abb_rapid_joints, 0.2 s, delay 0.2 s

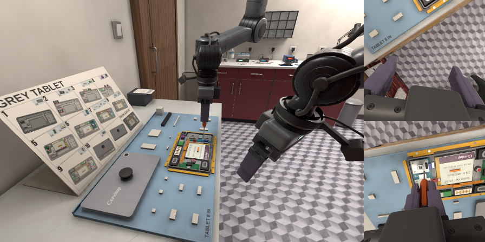R joints -7 17 -44 100 -48 -80 -80, 216 -54 114, 0 0 -100, 12 99 0, 16. L joints -57 20 -3 122 -24 -46 -12, 110 214 138, 18 -21 -96, -77 -64 0, 94. Torso joints 727. Base. Camera 254 511 395, 7 -88 -47, -100 -8 -1
T_ROB_R: MoveAbsJ [-6.8,17.2,-44.2,100.4,-47.8,-80.4,-79.6], vmax, fine, tool0;
T_ROB_R: g_MoveTo 15.5;
T_ROB_L: MoveAbsJ [-57.2,19.5,-3.1,121.9,-23.6,-46.3,-11.6], vmax, fine, tool0;
T_ROB_L: g_MoveTo 93.5;
Set_torso [726.7];
Set_base [0.0,0.0,0.0];

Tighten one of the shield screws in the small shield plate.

T_ROB_R: MoveAbsJ [-10.4,16.9,-43.8,101.7,-31.3,-81.4,-61.5], vmax, fine, tool0;
T_ROB_R: g_MoveTo 14.1;
Set_base [0.1,0.0,0.0];
